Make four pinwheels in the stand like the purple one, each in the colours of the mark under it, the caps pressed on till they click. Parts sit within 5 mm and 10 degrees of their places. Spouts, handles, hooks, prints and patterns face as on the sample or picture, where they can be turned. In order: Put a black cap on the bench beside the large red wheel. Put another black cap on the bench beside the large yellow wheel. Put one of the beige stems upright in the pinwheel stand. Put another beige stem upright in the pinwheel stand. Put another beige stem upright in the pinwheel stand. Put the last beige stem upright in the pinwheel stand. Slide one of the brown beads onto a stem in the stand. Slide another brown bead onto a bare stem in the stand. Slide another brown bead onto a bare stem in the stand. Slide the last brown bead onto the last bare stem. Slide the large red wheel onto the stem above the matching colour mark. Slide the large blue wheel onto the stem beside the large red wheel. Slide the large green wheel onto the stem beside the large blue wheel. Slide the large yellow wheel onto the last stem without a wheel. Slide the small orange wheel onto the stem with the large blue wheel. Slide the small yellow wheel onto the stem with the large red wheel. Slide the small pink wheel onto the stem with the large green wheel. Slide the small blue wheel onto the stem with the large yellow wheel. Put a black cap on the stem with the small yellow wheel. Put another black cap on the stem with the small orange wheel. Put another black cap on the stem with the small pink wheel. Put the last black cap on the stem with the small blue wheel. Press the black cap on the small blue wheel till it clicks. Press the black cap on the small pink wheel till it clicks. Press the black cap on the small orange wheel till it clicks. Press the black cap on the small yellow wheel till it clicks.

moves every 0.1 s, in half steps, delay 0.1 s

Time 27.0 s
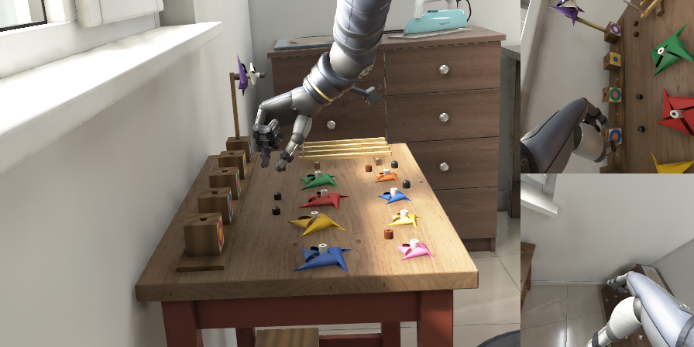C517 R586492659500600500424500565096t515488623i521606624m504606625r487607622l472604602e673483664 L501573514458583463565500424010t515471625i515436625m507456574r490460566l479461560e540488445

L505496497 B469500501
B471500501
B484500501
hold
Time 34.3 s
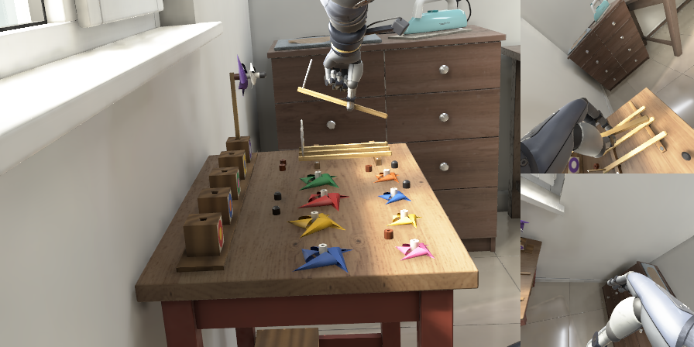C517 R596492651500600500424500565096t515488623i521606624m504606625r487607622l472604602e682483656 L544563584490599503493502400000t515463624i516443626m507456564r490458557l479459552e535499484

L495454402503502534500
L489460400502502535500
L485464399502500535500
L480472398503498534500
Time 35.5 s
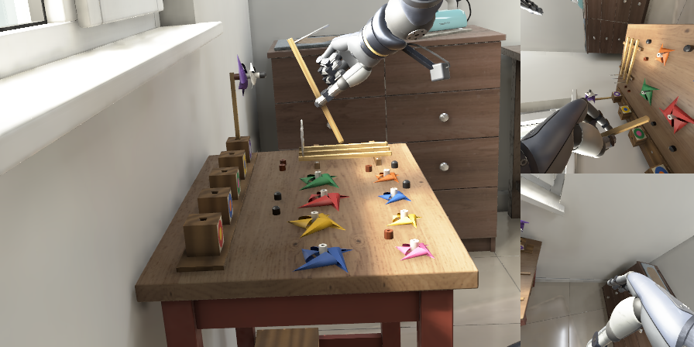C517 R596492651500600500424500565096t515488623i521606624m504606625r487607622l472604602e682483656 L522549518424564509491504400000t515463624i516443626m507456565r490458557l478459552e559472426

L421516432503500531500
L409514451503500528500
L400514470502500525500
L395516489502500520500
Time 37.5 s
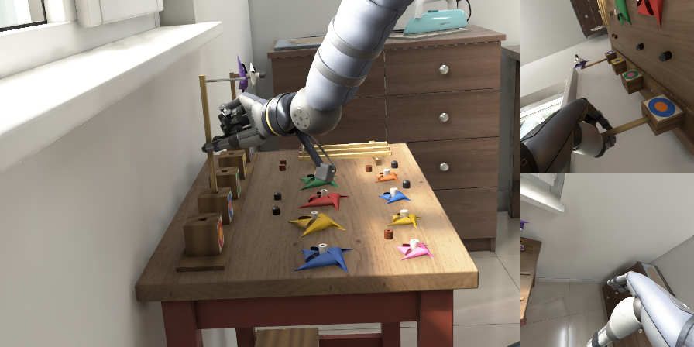C517 R596492651500600500424500565096t515488623i521606624m504606625r487607622l472604602e682483656 L476562506406532512489507401000t515463624i516443626m507456565r490458557l478459552e550485436

L500512500
hold
hold
hold
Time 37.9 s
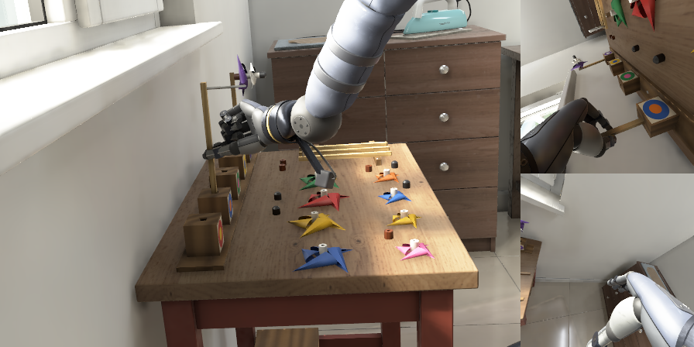C517 R596492651500600500424500565096t515488623i521606624m504606625r487607622l472604602e682483656 L476564506406532512489507401000t516463624i516444626m507456565r490458558l478459552e550486437

L500514500
L500526500
L500534500
L500534500
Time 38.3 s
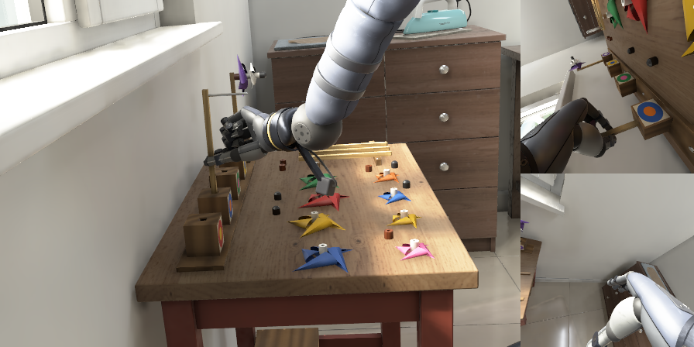C517 R596492651500600500424500565096t515488623i521606624m504606625r487607622l472604602e682483656 L476568506406532512489507401000t516463624i516444626m507456565r490458558l478459552e549488439

L502530501
L500522500t501495499i500505498
L500512500t500498500i500502500
Lt500501500i500499500
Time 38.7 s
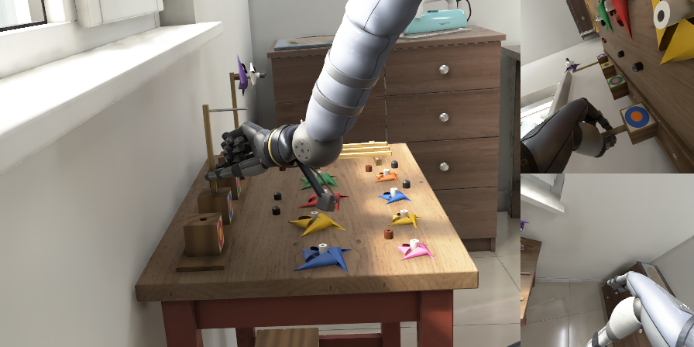C517 R596492651500600500424500565096t515488623i521606624m504606625r487607622l472604602e682483656 L476574506406532512489507401000t515463625i516443626m507456565r490458558l478459552e548492442

Lt500502500i500498500
Lt501503500i500497500
Lt501504500i500496500
Lt500504500i499495500m500501503r500502503l500502502
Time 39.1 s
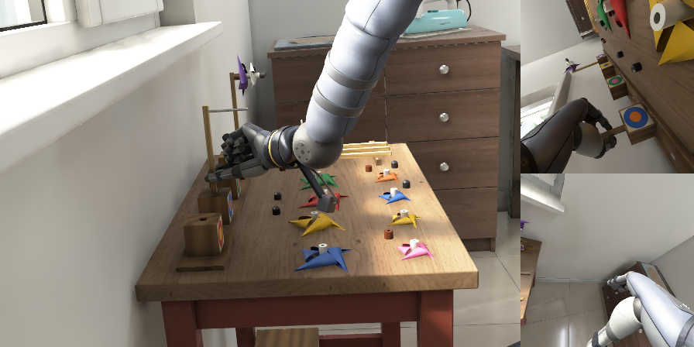C517 R596492651500600500424500565096t515488623i521606624m504606625r487607622l472604602e682483656 L476574506406532512489507401003t516466625i516441626m507456565r490458558l478459552e547492442

Lm500502504r500501505l501502503
Lm500502505l500501506
Lm500502504r500500504
Lm499500502r500500502l500500503
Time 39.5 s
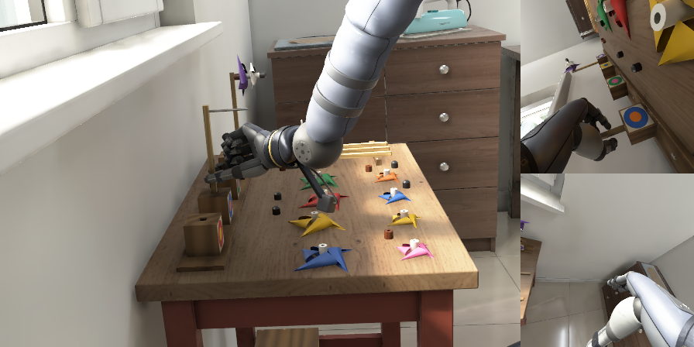C517 R596492651500600500424500565096t515488623i521606624m504606625r487607622l472604602e682483656 L476574506406532512489507401007t515469625i515437626m507458569r490459563l478461557e547492442

Lm499500502r500500502
L506500499r500500502l501500501
L528498497503496497500m500500502
L554498498504492493500m500499502
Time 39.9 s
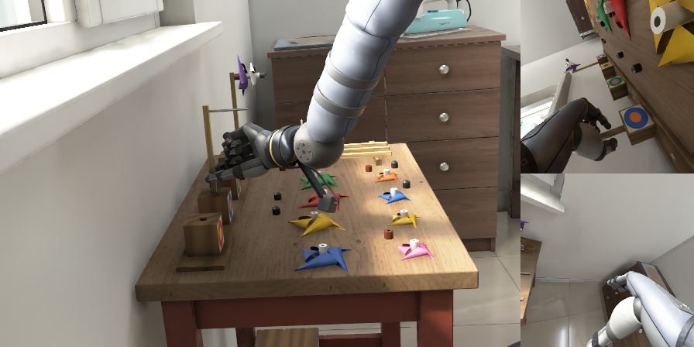C517 R596492651500600500424500565096t515488623i521606624m504606625r487607622l472604602e682483656 L477574506406533512490507401007t515469625i515436626m506458572r490459565l479461559e548492442

L579498495503488490500
L595498498506486487500
L588496516507482482500m500499501
L572496536508476478500
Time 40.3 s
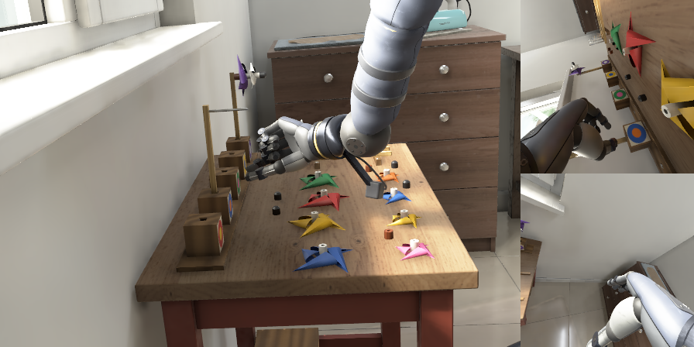C517 R596492651500600500424500565096t515488623i521606624m504606625r487607622l472604602e682483656 L495574505409541504500511401008t515469625i515436626m506457573r490459566l479461559e551489437

L556498551508476475500
L545500558507476472500
L540498564507478472500
L536496569506480471500e478520539
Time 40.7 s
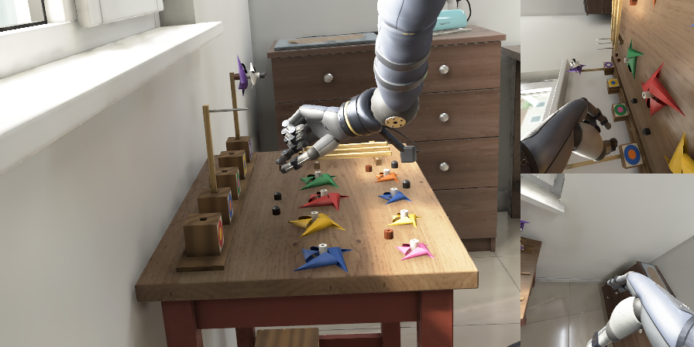C517 R596492651500600500424500565096t515488623i521606624m504606625r487607622l472604602e682483656 L507574516419558491521515403008t515469625i515436626m506457574r490459566l479461559e550491438

L535496573505480468500e475520546
L536498576507482467500e475522549
L536500582507486467500e475524555
L534498585505488465500e474520559
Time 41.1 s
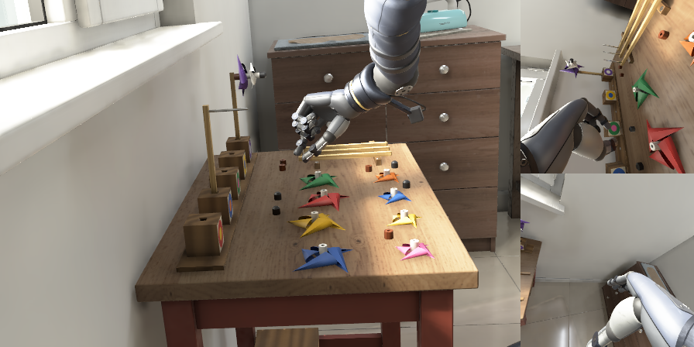C517 R596492651500600500424500565096t515488623i521606624m504606625r487607622l472604602e682483656 L515574530434574485536513407008t515469625i515436626m506457574r490459566l479461559e545496448

L535498586505492465500e476516561
L534498588506496464500e478512562
L533498589506500464500
L531498591506504464500
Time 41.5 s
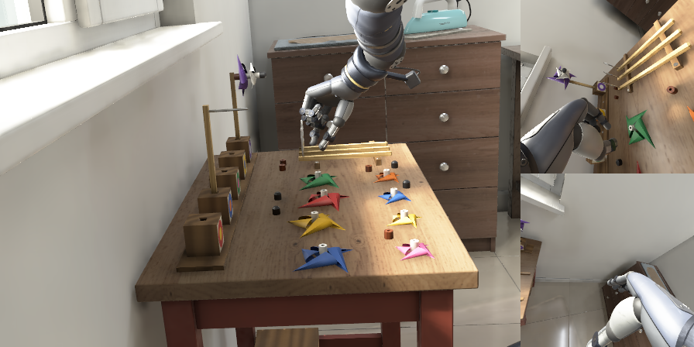C517 R596492651500600500424500565096t515488623i521606624m504606625r487607622l472604602e682483656 L525575551460590485544505410008t515469625i515436626m506457574r490459566l479461559e540500462

L531500588505508465500
L529500584505512465500
L529502578505516468500e488494555
L527504574507518469500
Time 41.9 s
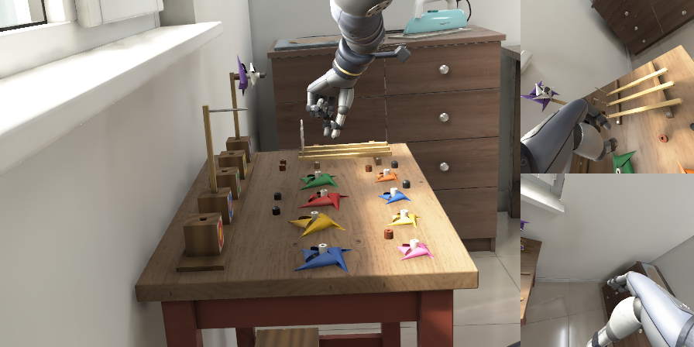C517 R596492651500600500424500565096t515488623i521606624m504606625r487607622l472604602e682483656 L533575571484598490538497407008t515469625i515436626m506457574r490459566l479461559e536501475

L525504570506518471500
L523504566507520472500
L523506560507522472500
L521508556507522472500
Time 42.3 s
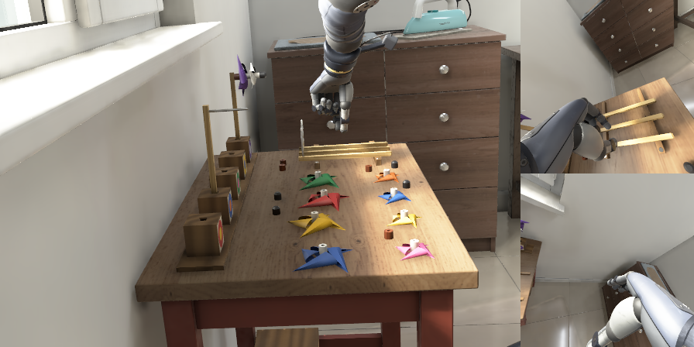C517 R596492651500600500424500565096t515488623i521606624m504606625r487607622l472604602e682483656 L539576586505600495522495403008t515469625i515436626m506457574r490459566l479461559e535500488

L519510552508522475500
L515510548508524478500
L512514539508524478500
L510516529507520479500
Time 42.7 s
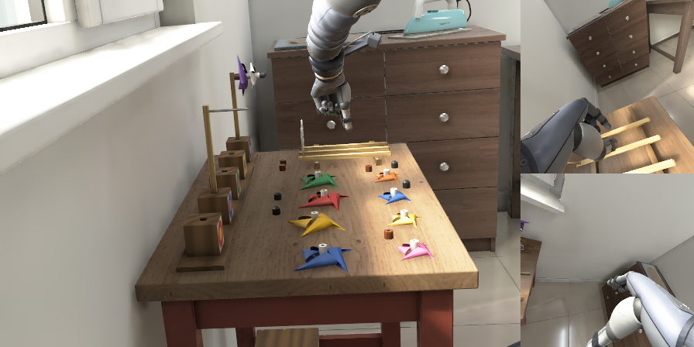C517 R596492651500600500424500565096t515488623i521606624m504606625r487607622l472604602e682483656 L543578598522597498504497400008t515469625i515436626m506457574r490459566l479461559e537503499

L507514516507514485500
L503512505505510491500
hold
L500502500501502498500
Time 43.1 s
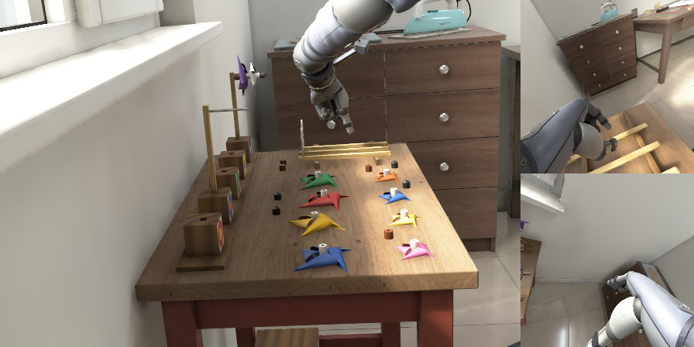C517 R596492651500600500424500565096t515488623i521606624m504606625r487607622l472604602e682483656 L545581601532595499494501400008t515469625i515436626m506457574r490459566l479461559e541510504

hold
hold
L500500500
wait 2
L500514500499502502500
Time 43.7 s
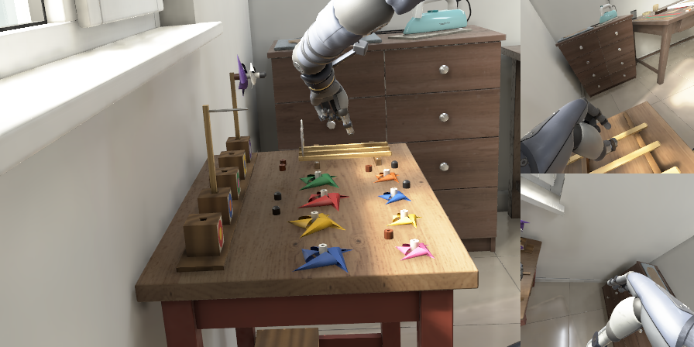C517 R596492651500600500424500565096t515488623i521606624m504606625r487607622l472604602e682483656 L545581601532595499493501400008t515469625i515436626m506457574r490459566l479461559e541510505

L500528500
L500536500e510512513
L500534500498500499500
L498530499
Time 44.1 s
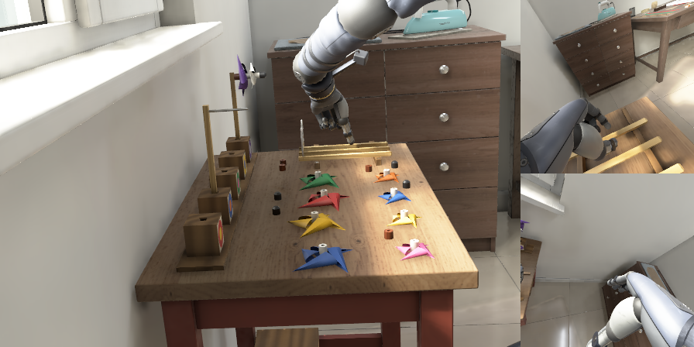C517 R596492651500600500424500565096t515488623i521606624m504606625r487607622l472604602e682483656 L545588601532595498492500400008t515469625i515436626m506457574r490459566l479461559e543512507

L501522498
L501512498
hold
hold
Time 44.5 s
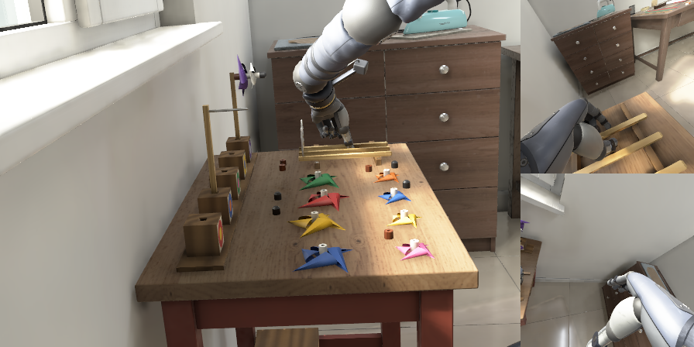C517 R596492651500600500424500565096t515488623i521606624m504606625r487607622l472604602e682483656 L545592601532595497492500400008t515469625i515436626m506457574r490459566l479461559e545515509

Lt500495500i501506500
Lt500494500i501507500
Lt500494500i501507500
Lt500494500i501507500
Lt499498499
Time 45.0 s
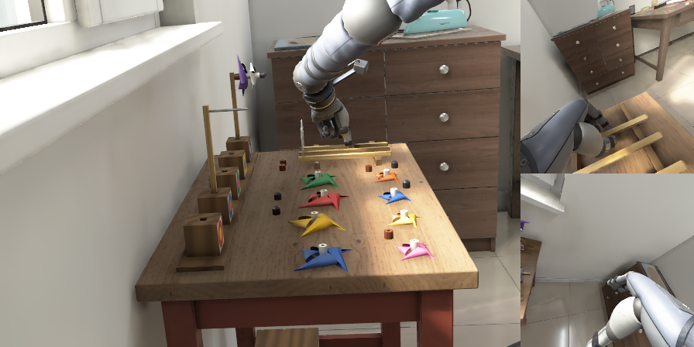C517 R596492651500600500424500565096t515488623i521606624m504606625r487607622l472604602e682483656 L545592601532595497492500400000t515465625i516442626m506457574r490459566l479461559e545515509

Lt500495498i501506497r500500499
Lt500491496i501510495m500500497r500500497l500500497
Lt501488496i501510495
Lm500500497r500500497
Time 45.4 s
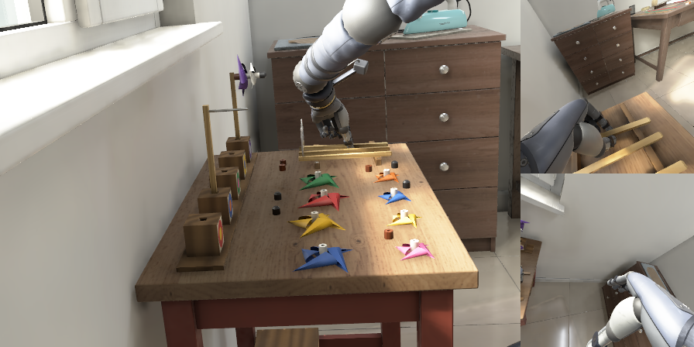C517 R596492651500600500424500565096t515488623i521606624m504606625r487607622l472604602e682483656 L545592601532595497492500400000t515464624i516444626m506457574r490459565l479461559e545515509

Lt502489497m500500497r500500497l501499498
Lm500500497l501499498
Lm500500497r500500497l501499498
Lm500500497l500500498
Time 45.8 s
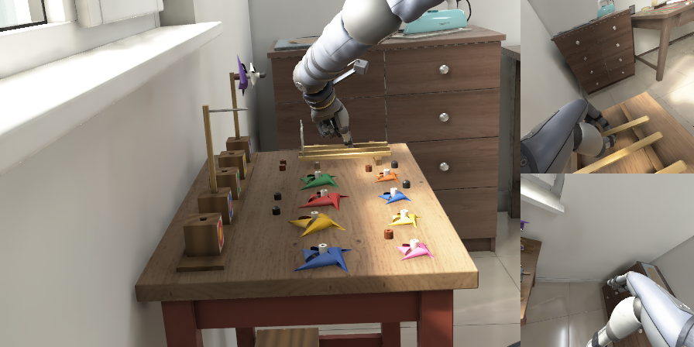C517 R596492651500600500424500565096t515488623i521606624m504606625r487607622l472604602e682483656 L545592601532595497492500400000t515463624i516444625m506456569r490459561l479460555e545515509

L500494500502502501500t502490497i502510497m500500497r500499497l500500498
L500472497504506508500t502491497m500500497l500500498
L495446491506510515500i501509497m500500497r500499498l500499498
L482434478508514522500t501492498r500499498
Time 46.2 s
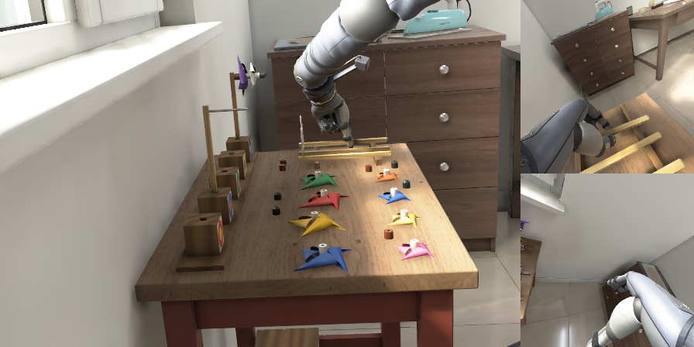C517 R596492652500600500424500565096t515488623i521606624m504606625r487607622l472604602e682483656 L544588600528596498489501401000t515463624i517444626m506456566r490459558l479459553e543513507

L471432463508516528500i501508497m500499498
L462436455511518530500t501493498m500499499e471450437
L455444450512518533500m500499500r499499500
L449450445509514533500m500500501
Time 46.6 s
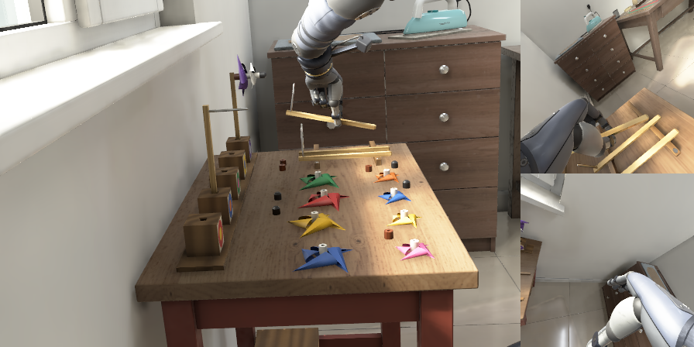C517 R596492651500600500424500565096t515488623i521606624m504606625r487607622l472604602e682483656 L538575594510599503478505403000t515463625i516444626m506455563r490458557l478459552e537503495

L448454444509512533500i501507498r500500501l500500501
L447458441509510533500
L444460439510508535500
L443462437509506536500
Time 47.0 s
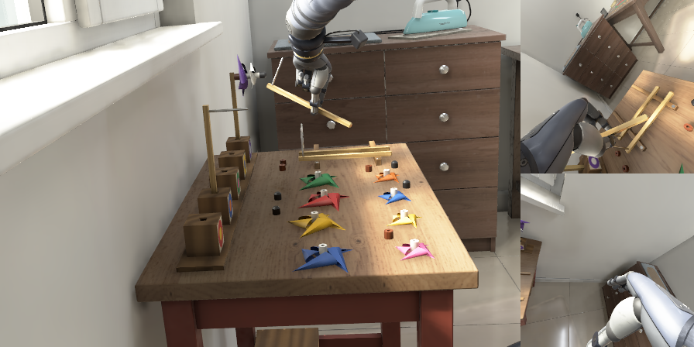C517 R596492651500600500424500565096t515488623i521606624m504606625r487607622l472604602e682483656 L524563580482598512467505406000t515463624i516443626m506455564r490458557l478459552e534496480

L444466439509504536500
L443472440509502536500e512476435
L443478440509498536500e515476437
L443482440509496536500
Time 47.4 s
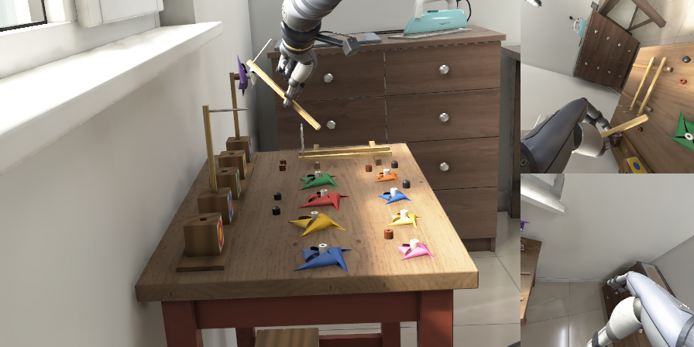C517 R596492651500600500424500565096t515488623i521606624m504606625r487607622l472604602e682483656 L510556567456588519464502407000t515463624i516443626m506455564r490458558l478459552e536490464

L446486440509494536500
L446490443509490536500
L446494445508490535500
L446498445508488535500
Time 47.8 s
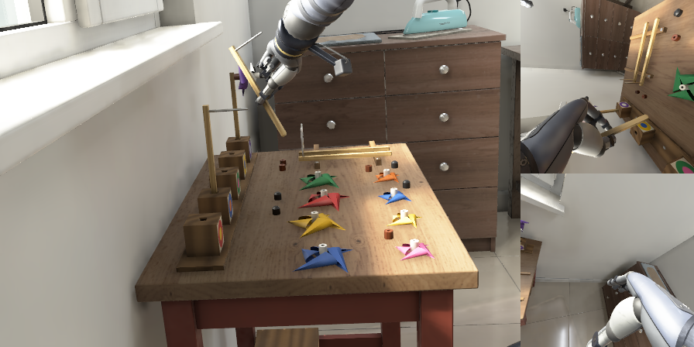C517 R596492651500600500424500565096t515488623i521606624m504606625r487607622l472604602e682483656 L497553554433571522469500405000t515463624i516443626m506455564r490458558l478459552e541489451

L448500447510486535500
L451502452510486535500
L453506456509484533500
L461516463509484530500
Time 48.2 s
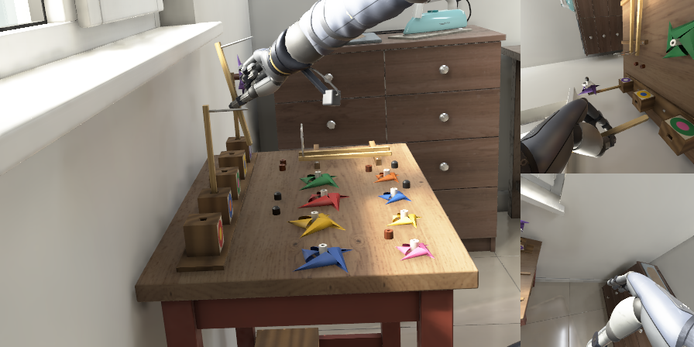C517 R596492651500600500424500565096t515488623i521606624m504606625r487607622l472604602e682483656 L485552543416550519479500402000t515463624i516443626m506455564r490458558l478459552e548497443

L467524468508484528500
L478532477506486521500
L492534488504490514500
L500522497
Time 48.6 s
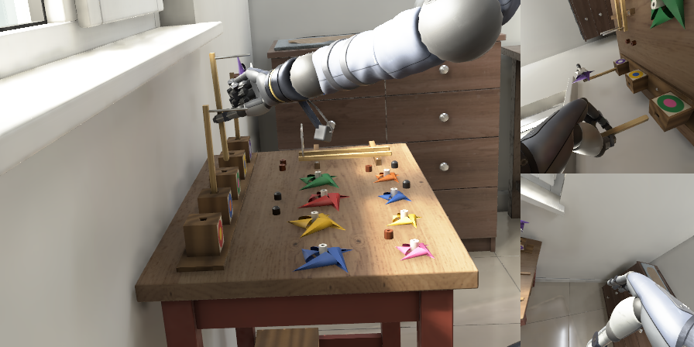C517 R596492651500600500424500565096t515488623i521606624m504606625r487607622l472604602e682483656 L479556537407536512488503401000t515463624i516443626m506455564r490458558l478459552e559515442

L500508500
hold
hold
hold
hold
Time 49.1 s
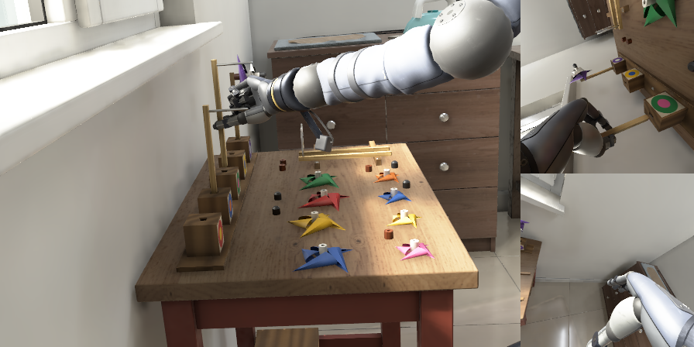C517 R596492651500600500424500565096t515488623i521606624m504606625r487607622l472604602e682483656 L479559537406533511490504401000t515463624i516443626m506455564r490458558l478459552e563521444

L499504502502498501500
L497508503502496501500
L497508503500496500500
L496508502500496500500
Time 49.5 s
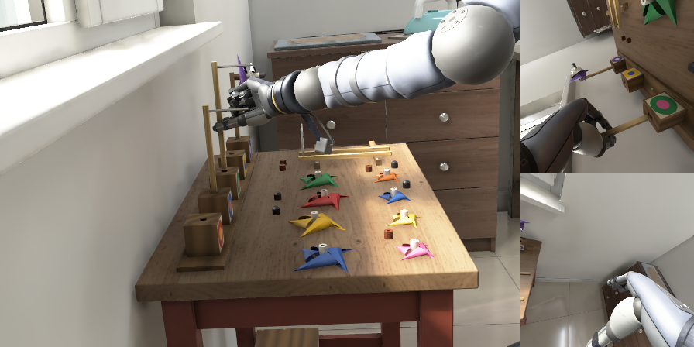C517 R596492651500600500424500565096t515488623i521606624m504606625r487607622l472604602e682483656 L478560537406532509492504400000t515463624i516443626m506455564r490458558l478459552e564522445

L499512502
L501518498
L501516498
L500512500
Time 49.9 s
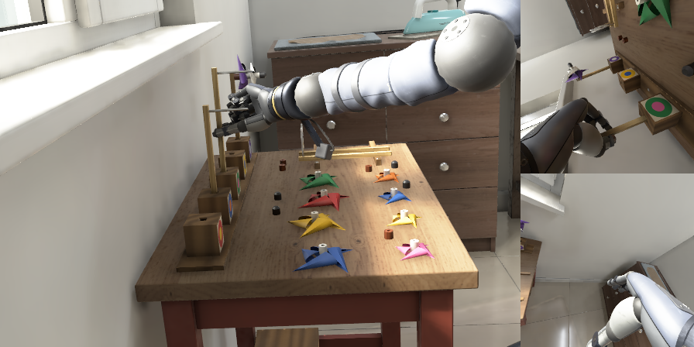C517 R596492651500600500424500565096t515488623i521606624m504606625r487607622l472604602e682483656 L478563537406532508493504400000t515463624i516443626m506455564r490458558l478459552e565525446

hold
hold
hold
L500514500
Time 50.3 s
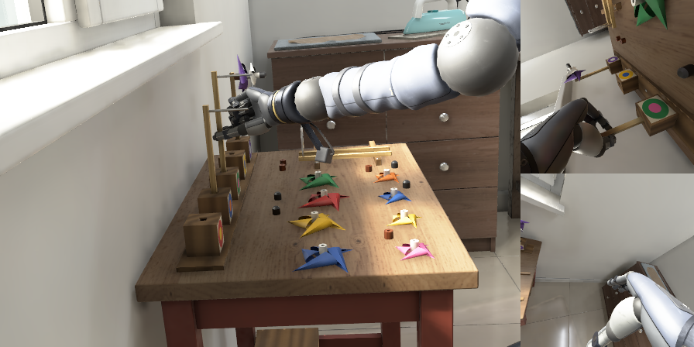C517 R596492651500600500424500565096t515488623i521606624m504606625r487607622l472604602e682483656 L478564537406532508493504400000t515463624i516443626m506455564r490458558l478459552e566527447

L500526500
L503534500
L501534498
L500530500
